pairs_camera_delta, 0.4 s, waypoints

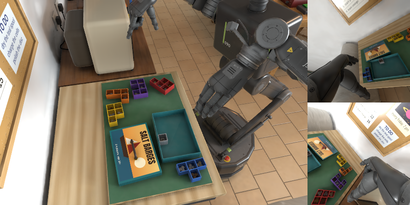R -42 -265 819, 1 65 76, -87 38 -32, 72, tips 15 -12 123, 15 106 124, 6 44 75, -10 40 66, -21 39 60. L 179 -6 644, 1 65 76, 87 -38 32, 96, tips 15 12 123, 21 -106 124, 4 -106 125, -13 -107 122, -28 -104 102. Base. Camera 765, 0 -65 -76

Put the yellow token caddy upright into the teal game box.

R: position x=+0 y=+0 z=+0 thumb thumb_x=+0 thumb_y=+0 thumb_z=+0 index index_x=+0 index_y=+0 index_z=+0 middle middle_x=+0 middle_y=+0 middle_z=+0 ring ring_x=+0 ring_y=+0 ring_z=+0 little little_x=+0 little_y=+0 little_z=+0 | L: position x=+0 y=+0 z=+0 rotation rx=+0.0 ry=+0.0 rz=+0.1 | base forward=+11 left=+103 turn_left=+0.0
